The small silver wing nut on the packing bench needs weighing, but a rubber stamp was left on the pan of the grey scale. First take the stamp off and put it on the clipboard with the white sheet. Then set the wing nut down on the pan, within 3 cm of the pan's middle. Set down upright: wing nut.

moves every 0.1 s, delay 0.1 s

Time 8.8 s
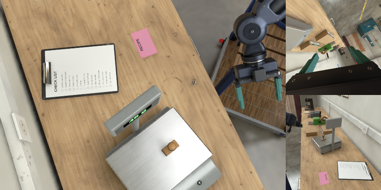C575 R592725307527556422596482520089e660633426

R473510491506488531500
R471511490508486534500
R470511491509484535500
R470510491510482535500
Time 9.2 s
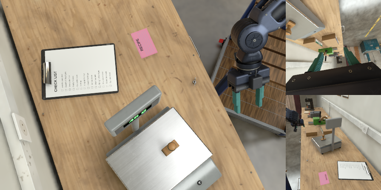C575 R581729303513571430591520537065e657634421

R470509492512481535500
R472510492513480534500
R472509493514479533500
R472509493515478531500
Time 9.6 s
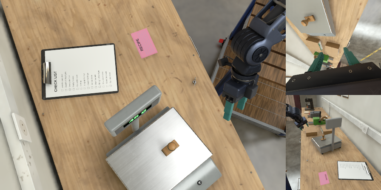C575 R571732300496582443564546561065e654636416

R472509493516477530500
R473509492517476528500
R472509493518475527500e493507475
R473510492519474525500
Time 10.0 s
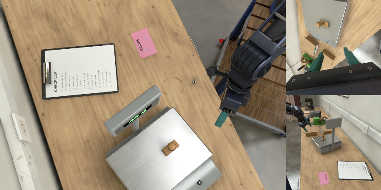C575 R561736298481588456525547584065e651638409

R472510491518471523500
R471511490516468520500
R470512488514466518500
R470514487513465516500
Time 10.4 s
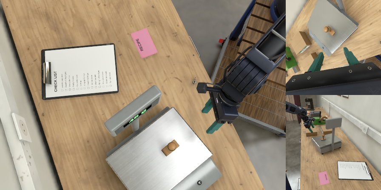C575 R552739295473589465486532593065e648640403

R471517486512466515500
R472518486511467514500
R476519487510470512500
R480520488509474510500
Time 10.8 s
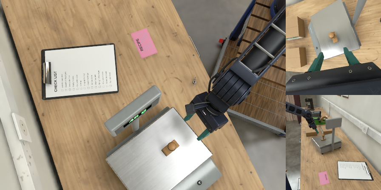C575 R542745290471589466444513582065e638645397

R485520490507481508500
R490519492505488505500
R494514495502494503500
hold
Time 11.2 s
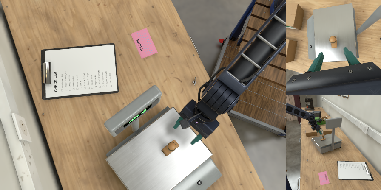C575 R537752286470590467426500567065e630650392

hold
hold
R495504495
R490510490
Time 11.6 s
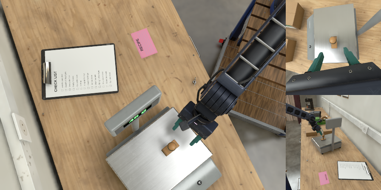C575 R537753286470589466426500567065e630650392

R483518484
R480523482
R480526482
R483528484
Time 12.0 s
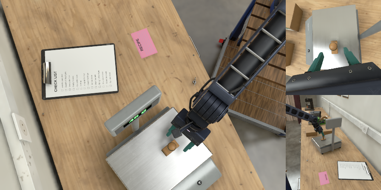C575 R531759280470589466426500567065e625654387

R487525488
R490522491
R493516493
R496513495
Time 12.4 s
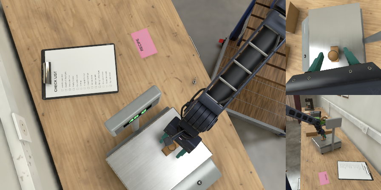C575 R526768275470589466426500567065e618661380

R498507498
hold
hold
R500500500500500500462
hold
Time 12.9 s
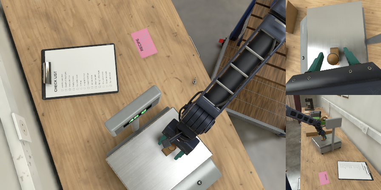C575 R526770275470589466426500567065e617662380

hold
hold
hold
hold
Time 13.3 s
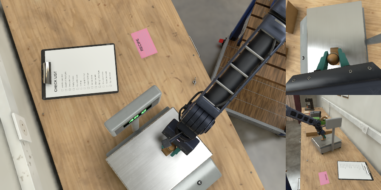C575 R526770275470589466426500567030e617662380

R500498500
R501491501
R502482502
R506473506
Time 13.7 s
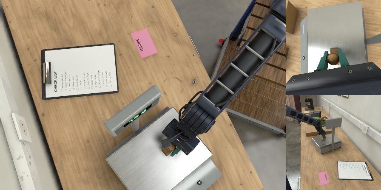C575 R526768275470589466426500567030e618662380

R510467510
R513468514e520482514
R513473514e519484513
R509484509e513490508
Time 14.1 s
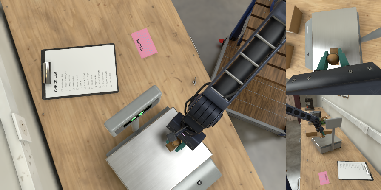C575 R530757279470589466426500567030e624656385

R504492504e505495504
Re501499501
hold
hold
R505499509
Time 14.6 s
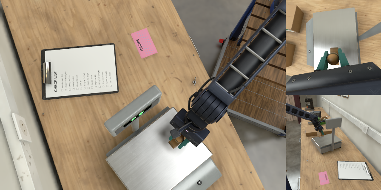C575 R531755280470589466426500567030e625654387

R510500520500501500500
R513499536500502500500
R512499547501504500500
R504499557501505500500
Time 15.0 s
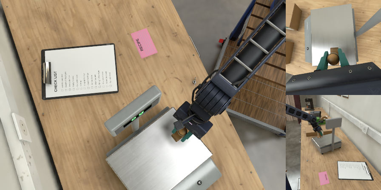C575 R534755291469589467427500569030e630650393

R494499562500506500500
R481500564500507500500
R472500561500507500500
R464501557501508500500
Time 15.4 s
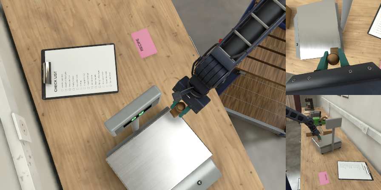C575 R529755312466589469433500574030e632645404

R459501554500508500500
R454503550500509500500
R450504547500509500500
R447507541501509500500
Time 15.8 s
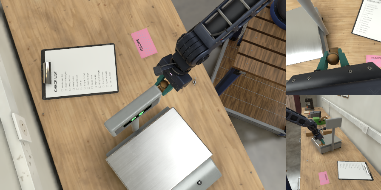C575 R514756330464589473441500581030e627646408

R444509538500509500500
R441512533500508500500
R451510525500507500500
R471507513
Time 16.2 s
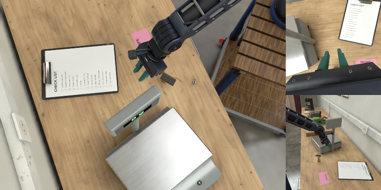C575 R494760342462589477449500586027e615651408

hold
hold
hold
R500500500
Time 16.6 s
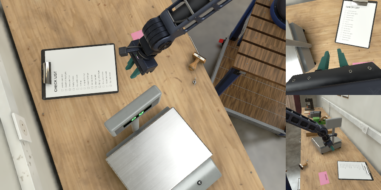C575 R491760343461589478450500587027e614652407

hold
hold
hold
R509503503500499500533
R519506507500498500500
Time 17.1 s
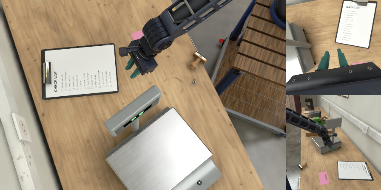C575 R491760343461589478450500587027e614652407

R532511513500497500500
R540515516500496499500
R549519519500494499500
R554520521501493499500
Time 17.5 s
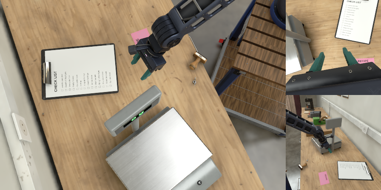C575 R502765348462590476447500585060e620647413

R557521522501493499500
R558521522501493499500
R558522522500492499500
R558521522500492499500
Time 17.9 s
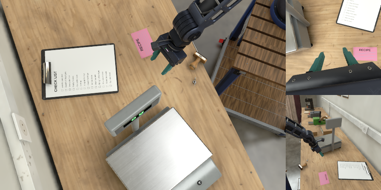C575 R522772356465590474440500580060e630642421

R557522523501492499500
R557521522501492499500
R555521521501493499500
R551519519501494499500
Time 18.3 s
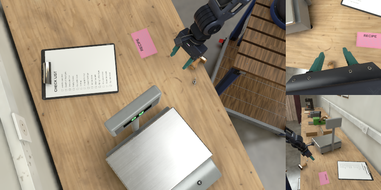C575 R542780364468590471432500574060e637638428

R544516516501495499500
R537514514500496499500
R528511512
R521508509500499499500
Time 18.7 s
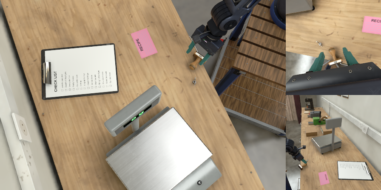C575 R556785369470591470428499570060e641636432

R512504505
hold
hold
hold
